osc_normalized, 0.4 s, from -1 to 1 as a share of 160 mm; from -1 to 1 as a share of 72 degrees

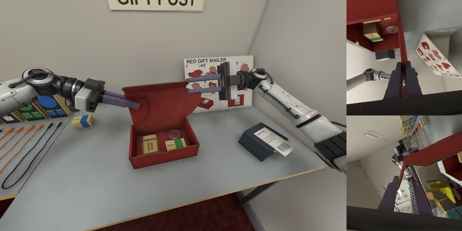R 513 -126 253, -6 100 0, -54 -4 -84, 26. L 530 71 185, 6 -91 -42, 100 6 0, 8. Base. Head -9 40. Camera 154 -13 433, 76 -11 -64, -15 -99 0

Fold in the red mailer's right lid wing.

[0.224, -0.287, -0.055, -0.153, 0.328, -0.069, 0.33, 0.000, 0.000, 0.000, 0.000, 0.000, 0.000, 0.94, 0.000, 0.000, 0.000, 0.000, 0.000]
